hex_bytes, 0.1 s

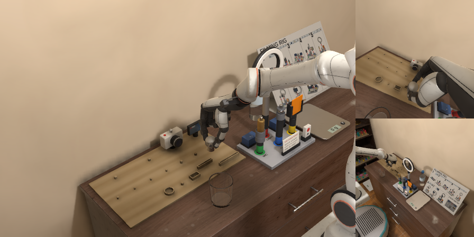R 52 895 1205, -18 98 -13, -60 -1 80, 16, tips 21 40 176, 21 91 178, 9 63 89, -14 60 80, -31 60 72. Base. Camera 1862, -4 55 83, 100 7 0

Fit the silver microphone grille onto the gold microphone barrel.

7577E37747D57FB8EEFED800800800800800800800800800800800800800800800800800800
